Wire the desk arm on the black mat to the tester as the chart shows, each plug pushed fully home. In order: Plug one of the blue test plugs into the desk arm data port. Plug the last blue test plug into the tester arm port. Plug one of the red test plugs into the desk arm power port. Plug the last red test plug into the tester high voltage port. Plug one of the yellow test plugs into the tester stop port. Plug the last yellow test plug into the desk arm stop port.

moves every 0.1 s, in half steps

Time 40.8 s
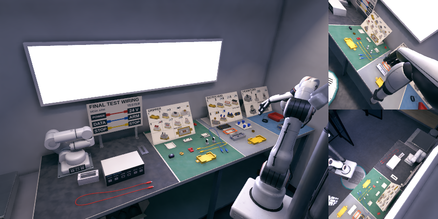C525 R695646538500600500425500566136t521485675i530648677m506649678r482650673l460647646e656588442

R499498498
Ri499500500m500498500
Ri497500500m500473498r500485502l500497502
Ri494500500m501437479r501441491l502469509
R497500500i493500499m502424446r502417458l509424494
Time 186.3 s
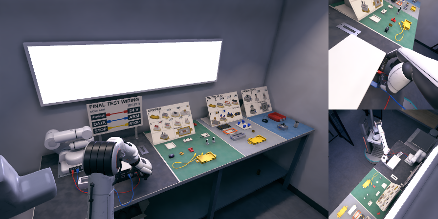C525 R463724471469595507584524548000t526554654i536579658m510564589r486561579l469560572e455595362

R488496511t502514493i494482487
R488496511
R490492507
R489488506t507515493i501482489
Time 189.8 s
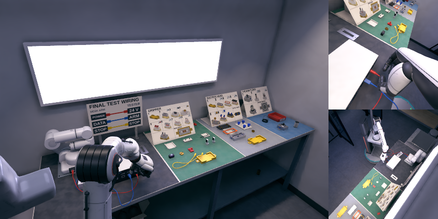C525 R466712464469595508584523549006t524547655i525587657m509562605r486557594l470555585e456590350

R510480470
R504488482
R501494492
R500498497
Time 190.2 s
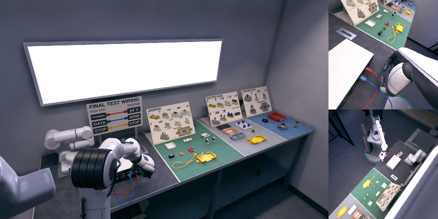C525 R467709460469595508584523549006t524547655i525587657m509562605r486557594l470555585e456589345

hold
hold
hold
B499497500
B498489500
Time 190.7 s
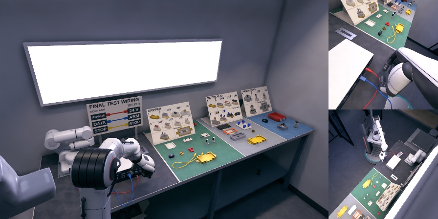C525 R468709461470595508584523549006t524547655i525587657m509562605r486557594l470555585e456589345

B495478500
B493467501
B491456501
B489448500
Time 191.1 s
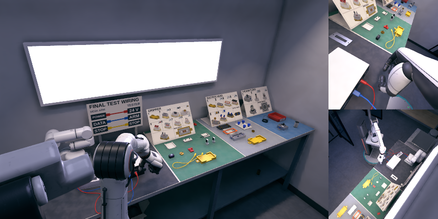C525 R481709470470595508584523549006t524547655i525587657m509562605r486557594l470555585e467589353

B487442500
B487440501
B487438501
B487439501
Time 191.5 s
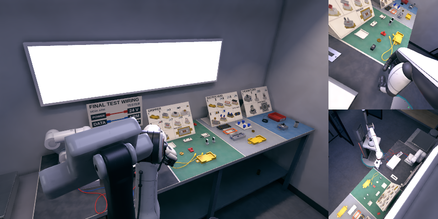C525 R500709484469595507584523549006t524547655i525587657m509562605r486557594l470555585e489589369

B487442501
B488447501
B490455500
B493464500
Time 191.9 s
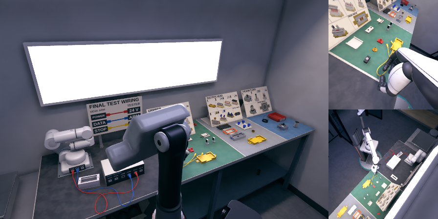C525 R521709500469595507584524549006t524547655i525587657m509562605r486557594l470555585e508589383

B495475500
B497487500
hold
hold
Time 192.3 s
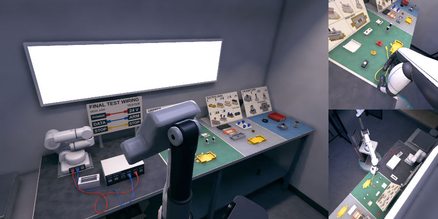C525 R525709503469595507584524550006t524547655i525587657m509562605r486557594l470555585e514589388

hold
hold
R512498506504508495500t500498500i500501500
R528498514506518488500
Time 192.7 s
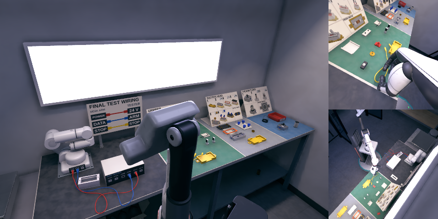C525 R527709504472596510586520546007t524546655i525587657m509562605r486557594l470555585e514589388

R557500530507526482500t500499500
R584502545508532477500
R601506555508536474500
R604510559508536471500
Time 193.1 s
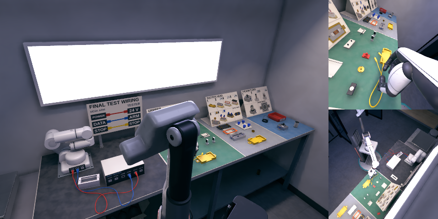C525 R543710513488598518596506528008t524546655i525588657m509562605r486557594l470555585e515592398

R596518555507534472500
R580526547504532475500
R557534533503526478500
R532536519502518483500
